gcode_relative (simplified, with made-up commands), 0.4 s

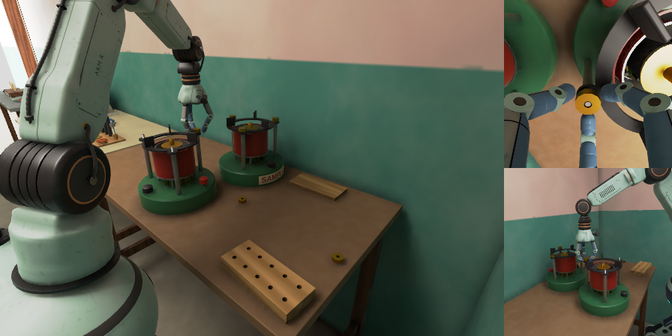R 478 129 221, 0 0 -100, -51 86 0, 33, tips 0 -24 147, 21 13 146, -21 13 147. Base. Camera -246 -485 506, 79 44 -43, 48 -88 -2

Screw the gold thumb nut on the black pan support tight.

G91 G1 X0.0 Y0.0 Z0.0 A0.1 B0.1 C46.4 S32.6
